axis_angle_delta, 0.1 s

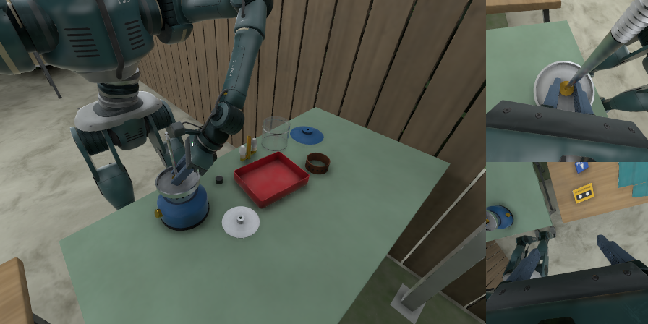R 323 -446 454, 0 0 -100, 0 -100 0, 110. L 407 -17 143, -34 -58 -74, -87 49 1, 25. Base. Camera 857 -179 570, -58 50 -65, 65 76 0

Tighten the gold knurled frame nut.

right position: 0.0 0.0 0.0
left position: 0.0 0.0 0.1; rotation: -0.02 -0.03 -1.00 21.5; gripper: 1.9
